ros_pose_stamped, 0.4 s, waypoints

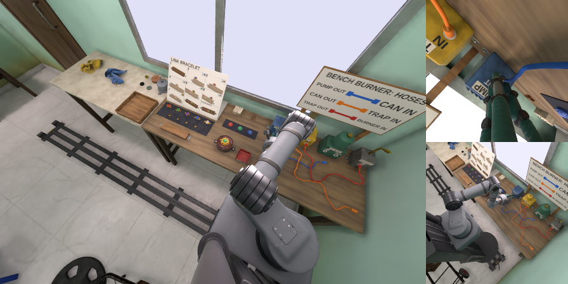R 623 83 54, 89 -2 -46, -46 1 -89, 16. Base. Head 28 62. Camera -1 199 873, 42 22 -88, 47 -88 0
pose: {position: {x: 0.6233, y: 0.0833, z: 0.0545}, orientation: {x: -0.596, y: 0.611, z: -0.373, w: 0.364}}
gripper: {position: 0.0164}
base: {forward: 0.0000, left: 0.0000, turn_left: 0.000}
head: {pan: 0.488, tilt: 1.076}

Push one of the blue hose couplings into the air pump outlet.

pose: {position: {x: 0.6233, y: 0.0828, z: 0.0556}, orientation: {x: -0.596, y: 0.611, z: -0.373, w: 0.364}}
gripper: {position: 0.0265}
head: {pan: 0.491, tilt: 1.076}
